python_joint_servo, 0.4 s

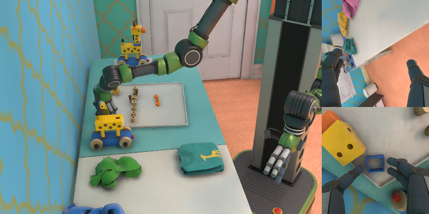R joints 36 27 61 -34 -65 -120, 530 -612 37, 0 0 -100, -4 100 0, 47, tips 0 -33 145, 12 31 147, -12 31 147. L joints 0 6 112 0 -109 0, 600 221 178, 75 0 -66, -66 0 -75, 126, tips 0 75 145, 12 -74 147, -12 -74 147. Torso joints 622. Base. Camera 1478 479 1029, -65 -52 -56, -61 79 -4
right.servo_j([0.624, 0.479, 1.064, -0.592, -1.137, -2.088])
right.gripper.move(0.047)
right.move_thumb(0.000, -0.033, 0.145)
right.move_index(0.012, 0.031, 0.147)
right.move_middle(-0.012, 0.031, 0.147)
left.servo_j([0.002, 0.103, 1.949, 0.000, -1.903, -0.003])
left.gripper.move(0.126)
left.move_thumb(0.000, 0.075, 0.145)
left.move_index(0.012, -0.074, 0.147)
left.move_middle(-0.012, -0.074, 0.147)
torso.move(0.622)
base.move(0.000, 0.000, 0.000)

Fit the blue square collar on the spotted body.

right.servo_j([0.624, 0.483, 1.019, -0.600, -1.097, -2.065])
right.gripper.move(0.030)
right.move_thumb(0.000, -0.024, 0.145)
right.move_index(0.012, 0.022, 0.147)
right.move_middle(-0.012, 0.022, 0.147)
